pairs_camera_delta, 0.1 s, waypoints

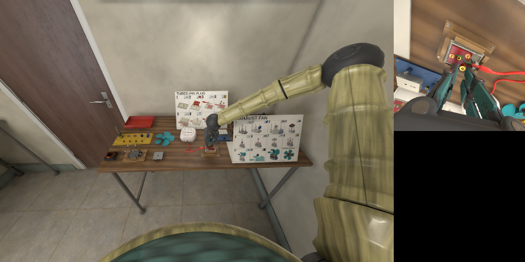R 80 74 885, -5 53 85, -98 12 -13, 17. Camera 709, 0 -75 -66

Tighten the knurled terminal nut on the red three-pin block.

position x=-4 y=+1 z=-1 rotation rx=+0.0 ry=-13.2 rz=-11.5
